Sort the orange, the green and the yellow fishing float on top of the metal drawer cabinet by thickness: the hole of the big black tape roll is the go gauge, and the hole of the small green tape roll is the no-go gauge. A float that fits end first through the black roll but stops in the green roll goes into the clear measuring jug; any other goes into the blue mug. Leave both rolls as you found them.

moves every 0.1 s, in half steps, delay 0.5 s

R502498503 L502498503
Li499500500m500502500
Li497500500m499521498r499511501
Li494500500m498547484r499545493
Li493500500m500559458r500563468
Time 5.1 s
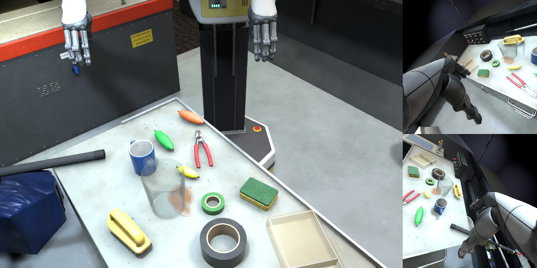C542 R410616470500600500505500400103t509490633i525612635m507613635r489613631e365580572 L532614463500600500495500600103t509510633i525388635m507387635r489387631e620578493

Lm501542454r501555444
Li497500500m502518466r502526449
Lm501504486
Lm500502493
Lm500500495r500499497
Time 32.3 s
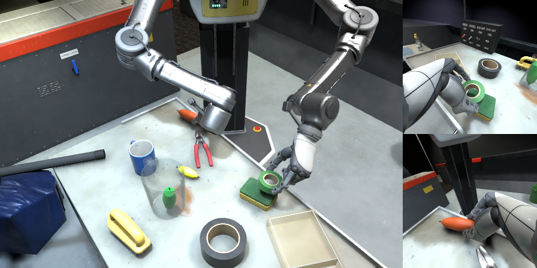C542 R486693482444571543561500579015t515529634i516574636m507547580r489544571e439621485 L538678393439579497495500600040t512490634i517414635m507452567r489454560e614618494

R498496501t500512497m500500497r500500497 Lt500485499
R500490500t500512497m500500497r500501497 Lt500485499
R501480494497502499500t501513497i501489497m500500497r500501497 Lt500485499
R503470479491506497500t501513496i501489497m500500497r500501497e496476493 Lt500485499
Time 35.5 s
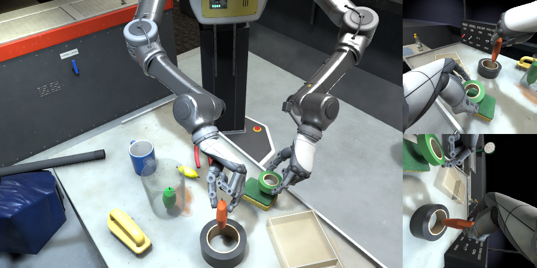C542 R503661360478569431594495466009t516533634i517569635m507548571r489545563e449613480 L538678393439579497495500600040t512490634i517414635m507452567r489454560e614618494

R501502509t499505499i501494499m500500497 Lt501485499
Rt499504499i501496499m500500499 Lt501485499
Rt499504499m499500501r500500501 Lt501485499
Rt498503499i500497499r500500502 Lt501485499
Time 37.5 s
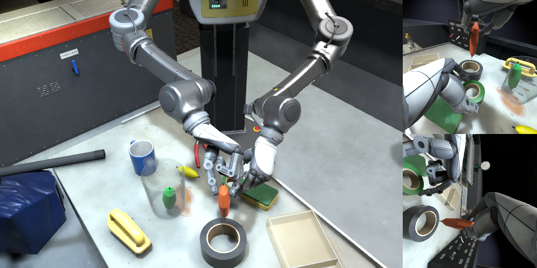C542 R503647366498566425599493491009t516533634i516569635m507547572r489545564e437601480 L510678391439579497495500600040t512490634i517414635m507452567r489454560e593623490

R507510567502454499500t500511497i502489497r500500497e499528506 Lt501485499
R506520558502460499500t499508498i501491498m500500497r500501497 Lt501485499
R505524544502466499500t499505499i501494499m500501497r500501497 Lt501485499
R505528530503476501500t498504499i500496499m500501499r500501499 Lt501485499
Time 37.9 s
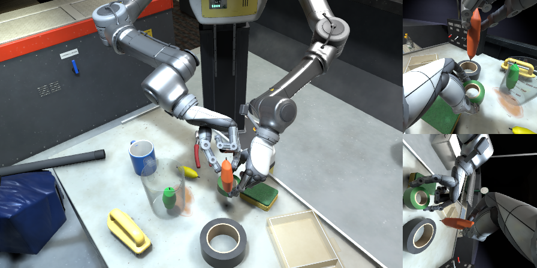C542 R505643377519566428598494520009t516533634i516569635m507547575r489544567e429601483 L509678391439579497495500600040t512490634i516414635m507452567r489454560e592623489

R505522518501484502500t498503499i500497499m500500501r500499501 Lt501485499
R502514511t499503499m500499503r500499503 Lt501485499
Rt499502499i500498499m499499504r500499503 Lt501485499
Rt499502500r500499503 Lt501485499
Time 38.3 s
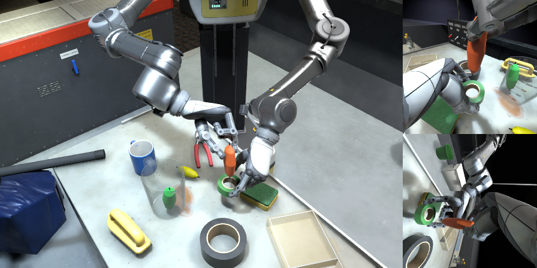C542 R507646391542566438586493550008t516534634i517569636m507547571r489546563e425608485 L509678391439579497495500600040t512490634i516414635m507452567r489454560e592623489

Rt499502500m500500503r500499503 Lt501485499
Rt500505499i501496499 L500498504t500485499
Rt500507498i501494499m500501500r500500499 Lt500485499
Rt499505498i500495499r500501498 Lt500485499
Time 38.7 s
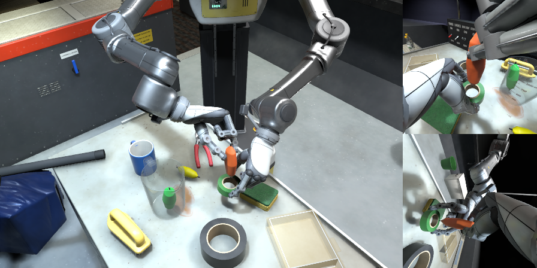C542 R507649393546567441583493556008t516533634i516569635m507547573r489545565e427610485 L510678391439579497495500600040t512490634i516414635m507452567r489454560e592623489

R503496505t499504499 Lt500485499
Rt499503499i501496499 Lt500485499
Rt499505499i501494499 Lt500485499
Rt499506499m500500499r500500499 Lt500485499i502514498
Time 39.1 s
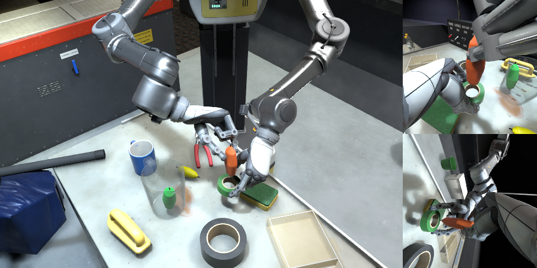C542 R507650393545567441583493556008t516533634i517570635m507547576r489544568e427610485 L509678391439579497495500600040t512490634i516414635m507452567r489454560e592624490

Rt499507498i501493498m500500498r500500498 Lt500485499
R502500503t499505499i501495499m500500498 Lt500485499
R500506504497500499500t499504499m500500499 Lt499485499
R499514506t499503499i500497499m500500501r500500501 Lt499485499
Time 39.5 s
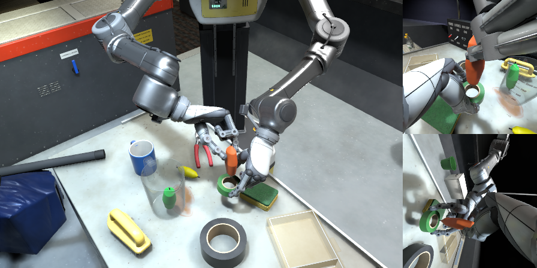C542 R508649393545567441583493556009t516533634i517570635m507548575r489545566e427610485 L509678391439579497495500600040t512490634i516414635m507452567r489454560e592624490

R497528507496500500500t499503499i500497499m500500502r500500502 Lt499485499
R499540506496500500500t499502499m500500503r500499503 Lt499485499
R500550504496500500500t499503500e516526499 Lt499485499
R500550504t499507499i500494499r500500501 Lt499485499
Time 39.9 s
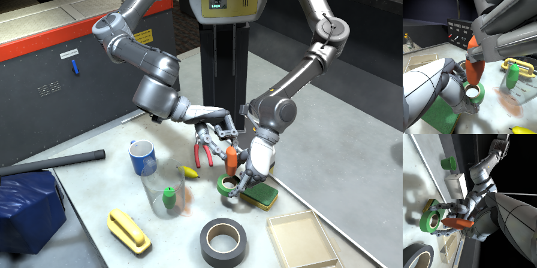C542 R508650393545567441583493556009t516533634i517569636m507548573r489545564e427610485 L509678391439579497495500600040t512490634i517414635m507452567r489454560e592624490

R500544504t500511497i501491498m500500497r500501498 Lt499485499
R500534504t500508498i501493499m500500498r500500498 Lt499485499
R502518503t500501499i501498499m500500499r500499500 Lt499485499
R499508503t499498500i500500499m500500502 Lt499485499
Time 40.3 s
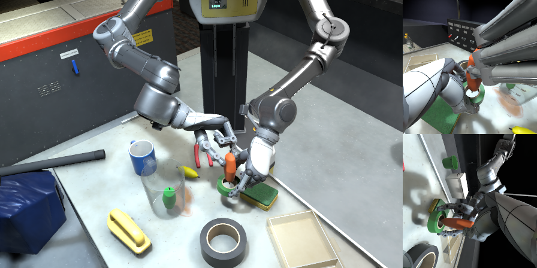C542 R507657394546565439583495556009t516533634i517569635m507547575r489544566e426614486 L509678391439579497495500600040t512490634i517414635m507452567r489454560e592624490

R499504503t500498500i500501499 Lt499485499
Rt500499500i500501500 Lt499485499
Rt500499500i500501500 Lt499485499
Rt499497500i500503500 Lt499485499
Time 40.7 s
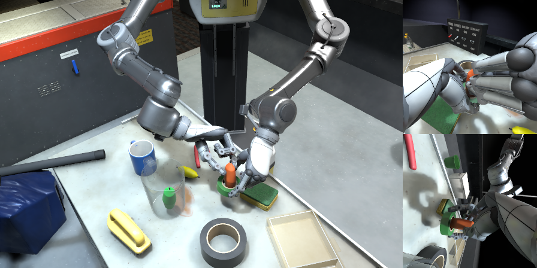C542 R507666394546564439582495556008t516534634i517570636m507548574r489544565e428619487 L509678391439579497495500600040t512490634i517414635m507452567r489454560e592624489

Rt499492500i500507500m500500502r500500502 Lt499485499
Rt499491499i500508500r500500503 Lt499485499
Rt499494499i499505500m500500502r500500504 Lt499485499
Rt500498500i500501500m500500503 Lt499485499
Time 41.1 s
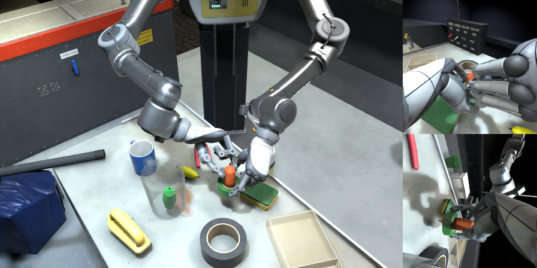C542 R507667394545564439583495556013t515530634i517572635m507548576r489543566e429620487 L509678391439579497495500600040t512490634i517414635m507452567r489454560e592624489

Rt500501500i499500500 Lt499485499
Rr500500501 L500504504t499485499e489494498
Rt500501500 L500510504t499485499
L498518504t499485499
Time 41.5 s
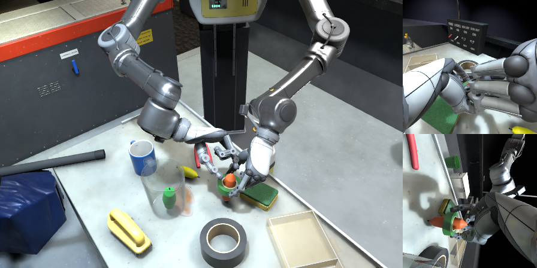C542 R507667394545565439583495556024t514523634i517579635m507548577r489543569e429620487 L509678391439579497495500600040t512490634i517414635m507452567r489454560e592624489

L498526504t499485499
R502496503 L498526504t499485499i501513499
Ri500501500 L498522504t499485499
Lt499485499
L500502504t499485499
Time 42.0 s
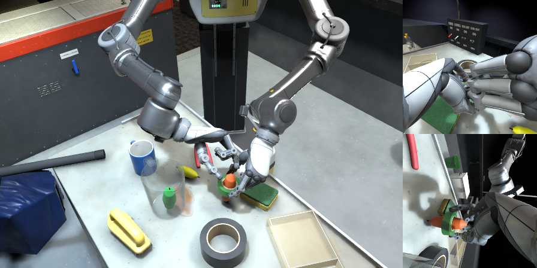C542 R507667394545565439583495556024t514523634i516579635m507547580r489543571e429619487 L509679391439579497495500600040t512490634i517415635m507452567r489454560e592623489

L500494504t499485499
L500488504t499485499
L502480503t499486499
L503478505t499486499
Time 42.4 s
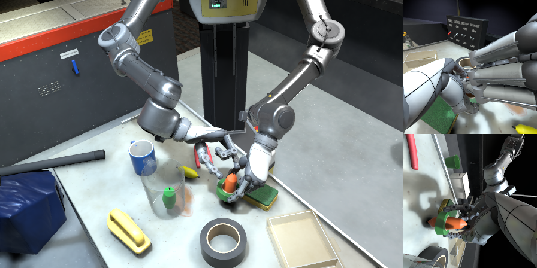C542 R507667394545564439583495556024t514523634i516578635m507547580r489543571e429619487 L509684391438579497495500600040t512490634i517414635m507452567r489454560e589626490

L503480505t500486499i501514498
L500486504t500486499
Lt500486499
Lt500486499
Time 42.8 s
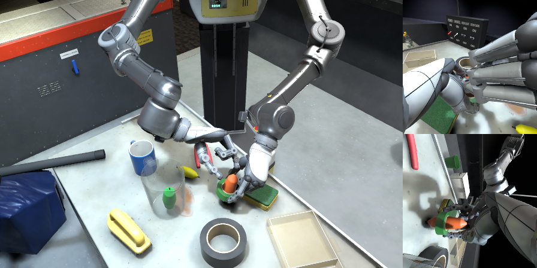C542 R507667394545565439583495556024t514523634i516579635m507547580r489543571e429619487 L509683391439579497495500600040t512489634i517414636m507452567r489454560e590626490

L502498503t500486499
Lt500486499
Lt500486499
R502498503499498503500 L500500504500504500500t500486499
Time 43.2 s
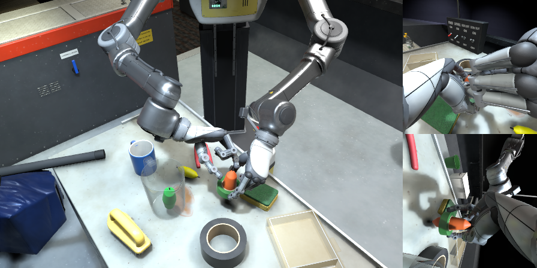C542 R507667394546564439583495556024t514523634i516578635m507547580r489543571e429619487 L509680391438579497495500600040t512490634i517414635m507452567r489454560e591624490

R504498502500494507500 L500502504499508498500t500486499
R506498501502490511500i500502501 L499504503497514499500t500485499
R508498497503486515500 L499508503497520499500t500485499
R509498496505482518500 L502508499497526499500t500485499
R508498497504480521500 L499506498496528498500t500485499
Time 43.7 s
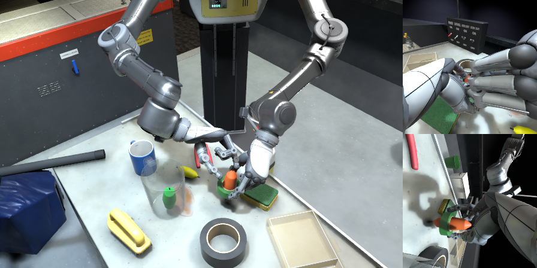C542 R507667394546565439582495556024t514523634i516578635m507547580r489543571e429619487 L509680391438579497495500600040t512490634i517414635m507452567r489454560e591624490

R507500500506482520500i500499499 L497504502494528499500t500485499
R506504501504486517500 L495506508497524499500t500485499
R504512502503490512500 L498506508497518499500t500485499
R500518504501494509500 L499508510499512498500t500485499
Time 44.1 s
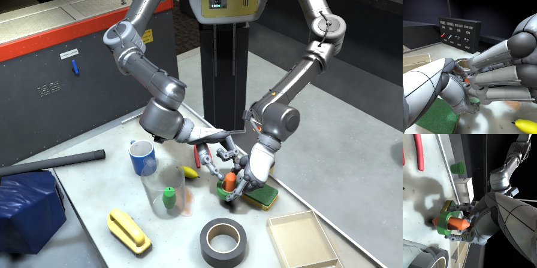C542 R508667393545569444577501563025t514523634i516580636m507547580r489543571e434617484 L509682391438579503508502600040t512490634i517414635m507452567r489454560e589621488

R499520506 L500506512t500485499
R497518507t500502500i500499500 Lt500485499
R497510507501500502500t501505500i500495500 L502502511500500500500t500485499
R498504508t501508500i500492500 L502502511t500485499
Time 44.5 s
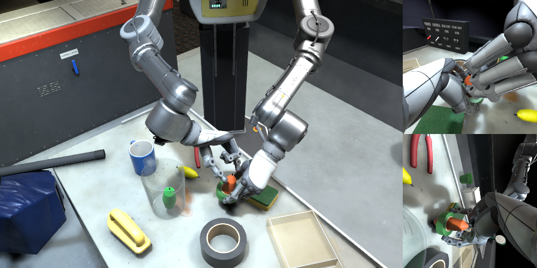C542 R509669392543576451568508573024t514523634i516579635m507547580r489543571e449610480 L508683390440579512525505597040t512490634i517414635m507452567r489454560e578620487

R502500511t501504500i500491500 Lt500485499
Rt501503500i500496500 Lt500485499
Rt501503500i500496500 Lt500485499
Ri500501500 Lt500486499
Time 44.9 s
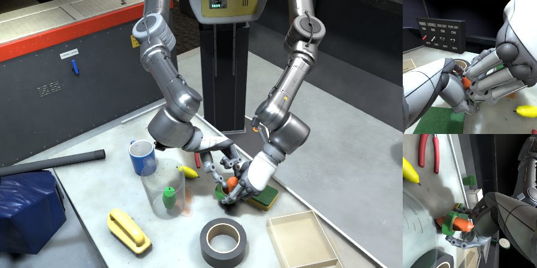C542 R508673392542578452567510574023t514524634i516579635m507547580r489543571e458610479 L508684390440579514529505596040t512490634i517414635m507452567r489454560e572620488

Rt500501499i500496499 Lt500486499
Rt500504499i501493498m500500498r500500498 Lt500486499
Rt500504499m500500496r500500497 Lt500486499
Rt500504499i501493498r500500497 Lt500486499
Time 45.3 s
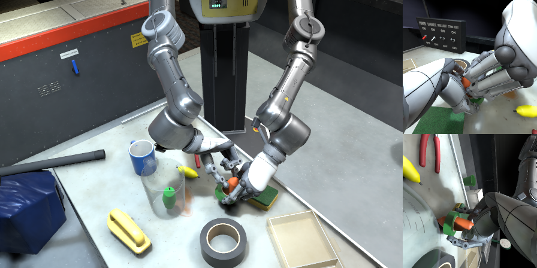C542 R509674392541578453566510574013t515530634i516571635m507547580r489543571e465608478 L508685390440579514529505596040t512489634i517414635m507452567r489454560e571620488

Rt500503499i501496499 Lt500486499
Rt500501500i500499500m500500502r500500501 Lt500486499
Rt500499500i500501500r500500502 L502494511t500486499
Ri500501500 L501492509t501486499
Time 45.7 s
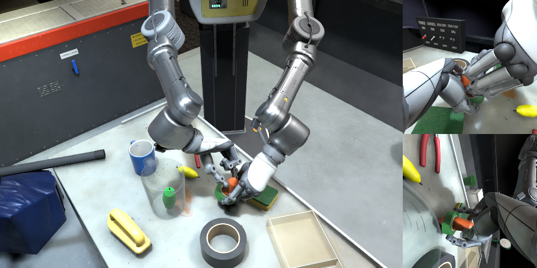C542 R509674392541578453567510574011t516532633i516570635m507548579r489543570e465608478 L508685390440579514529505596040t512489634i517414635m507452567r489454560e571620488

Rt500498500i500501500 L499490510t501486499
Rt500499500 L495488510t501486499
Rt500501500i500499500m499499502r500500501 L493486512t501486499
Rt500507499i500494499m499499500r500500499 L495486510t501486499
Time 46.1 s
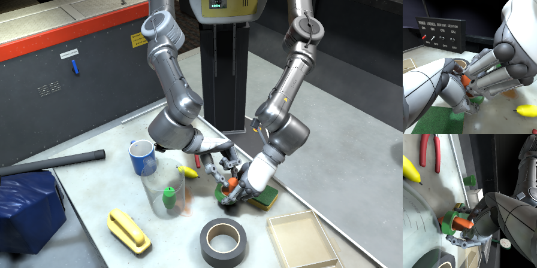C542 R508674392541578453567510574011t516532634i517571635m507547578r489543569e465608478 L508685390440579514529505596040t512489634i517414635m507452567r489454560e571621488

R501496513t501508499i501493499m500500497r500500497 L497488509t501486499
Rt501509498i501492498m500500496 Lt501486499
Rt501510498i501491498m500500497r500500497 Lt501486499
Rt501512497i501490497m500500497r500500497 Lt501486499
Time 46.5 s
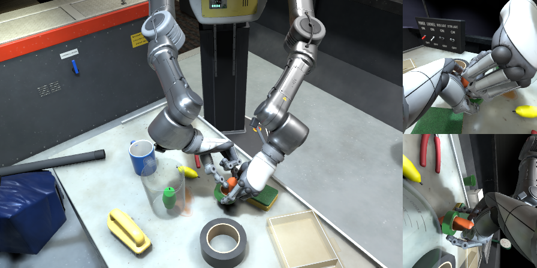C542 R508674391541578453567510574013t515530634i517571635m507547579r489543570e465608478 L507684390440579514529505596040t512489634i517414635m507452567r489454560e572620488

Rt501512497i501489497m500500497r500500497 Lt501486499
Rt501514497i501488497m500500497r500501497 Lt501486499
Rt501514497i501489497m500500497r500501497 Lt501486499
Rt501513497m500500497 Lt501486499
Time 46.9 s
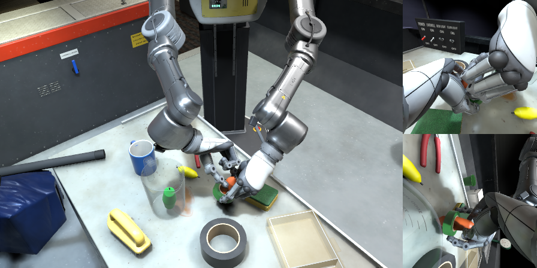C542 R508674392541578453567510574010t516532634i517569635m507547576r489543567e465608478 L506683390440579514529505596040t512489634i517414635m507452567r489454560e572620487

Rt501513496m500500497r500501498 Lt501486499
Rt501512496m500501497r500501498e492506503 Lt501486499
R501494513499500498500t501512496e467520504 L499492510t501486499
R500490514497502495500t500512497m500501498r500501499 L499488510t501486499
R494484513496504491500t500511497r500501499 L498482511t501486499
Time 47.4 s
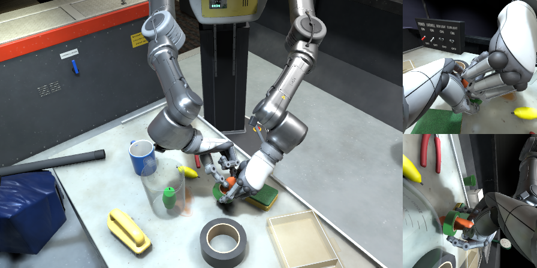C542 R508674392541578453567510574008t516533634i517568635m507547572r489544563e465608478 L506683390440579514529505596040t512489634i517414635m507452567r489454560e572620487

R493480514495506489500t500511497 L498478511t501486499
R494476513494506487500t501512497i502489497 L503474508t501486499
R494476513493506485500t500512497 L503474508t501486499
R495478510493506485500t500513497 L503476508t501485499
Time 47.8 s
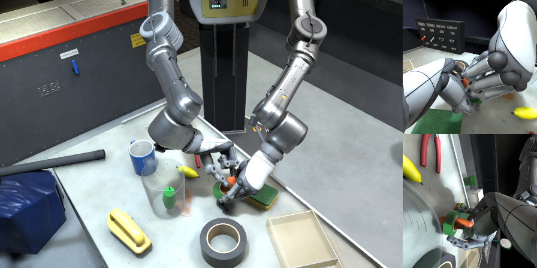C542 R508674392541578453567510574007t516534633i517567635m507548569r489545561e462609479 L507683390440579514529505596040t512489634i517414635m507452567r489454560e573620487

R492482510493508485500t500512497e468528513 L503478508t501485499
R494488509494508487500t500510497i501491497 L502484506t501485499
R494492509495506489500t499507498i500494498 L502488506
R497494507496504491500t499505499i500496499m500500501 L502490506
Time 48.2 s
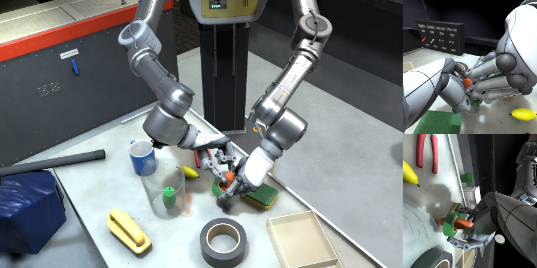C542 R507670393545573448570507571006t516535634i517566635m507548567r489546560e442617482 L506679390440579514529505596040t512489634i517414635m507452567r489454560e578618487

R497494507t499503499i500498500m500500502r500500502
R499492506498502497500t499502499i500499500m500499504r500499503 L504494507
R500488504t499502499i500499500m500499504r500499504
R502478503t499501500m500499505r500499504
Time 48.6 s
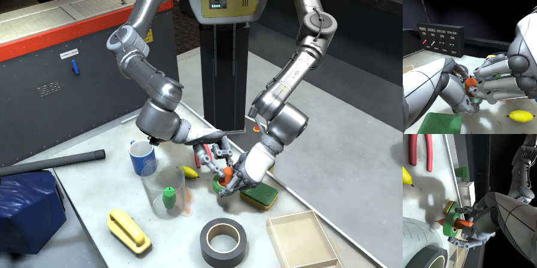C542 R505667394548566442575503566005t516535634i517566635m507548567r489546560e434622486 L506676391440579514529505596040t512489634i517414635m507452567r489454560e580617486

R502464503t499501500i500499500m500500504r500499504
R502448503t499502499i500497499
R500436504t499502499i500498499m500500502
R500430504t499502499m500500502r500500501
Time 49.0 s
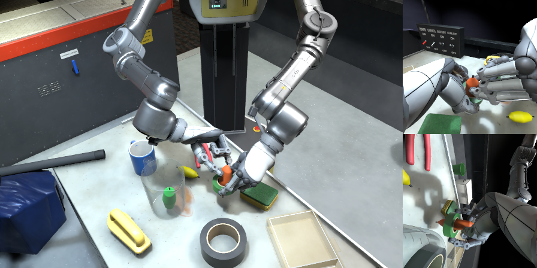C542 R505666394550563441576501565007t516534634i517568635m507548569r489546562e432623487 L506676391440579514529505596040t512489634i517414635m507452567r489454560e580616486

R502434503t499504499i500496499
R502448503t500506499i501495499m500500499r500500499
R501464502t500506499i501494499m500501497r500500498e507474488 L502496506
R502482503t499506499m500500497r500500497e507486493
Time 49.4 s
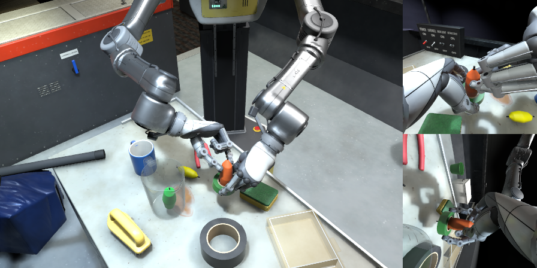C542 R505660394550563440576501565009t516533634i517569636m507547574r489544566e430621487 L506676391440579514529505596040t512489634i517414635m507452567r489454560e580616486

Rt499506498m500500497r500501497
R502498503t499506499m500500498
Rt499504499i500496499
Rt499503499m500500501r500500501
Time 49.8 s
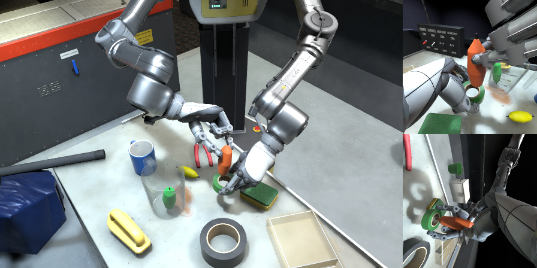C542 R505647394550563440576501565008t516533634i516569635m507547576r489544567e428615486 L506676391440579514529505596040t512489634i517414635m507452567r489454560e580616486

Rt499504499
Rt499504499 L504494509
Rt499504499r500499501
Rt499504499
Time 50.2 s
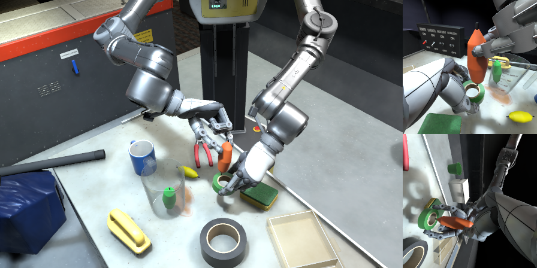C542 R505645394550563440576501565007t516534634i517568635m507547572r489545563e427614486 L506676391440579514529505596040t512489634i517414635m507452567r489454560e580616486

Rt499504499
Rt499504499m499500501
Rt499503499
R495492503501502502500t499503499r500500501
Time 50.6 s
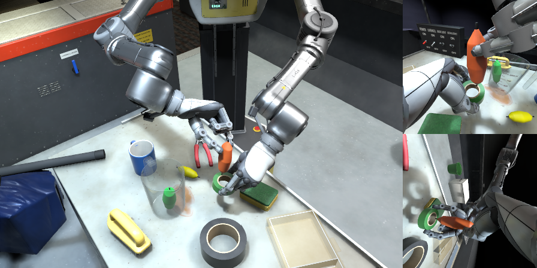C542 R505645394550563440576501565008t516534634i516568635m507547573r489545564e427614486 L506676391440579514529505596040t512489634i517414635m507452567r489454560e581616486

R487484501505508504500t499503499m500500501
R471472500510520508500t499504499i501496499 L510494508499498498500
R456462498513532513500t499504499 L523494509
R442454495517542515500t499504499 L544494510501494497500
R432454494519550514500t498504499 L569498511501490494500
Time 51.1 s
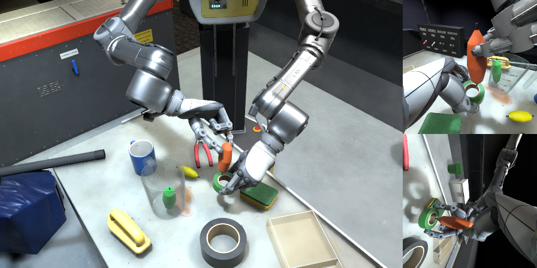C542 R505645394550563440576501565008t516534634i516568635m507547573r489544565e427614486 L506676391440579514529505596040t512489634i517414635m507452567r489454560e581616486

R427458494518556510500t498504499e458452515 L590498511500486493500e578476507
R428468496515560505500t498504499e458458520 L605498511499484491500e585470510
R431476497510560501500t498504499r500500499 L612498511499482491500e584474515
R435484499505562497500t498505499i500495499m500500499 L614502515502482492500e577482520
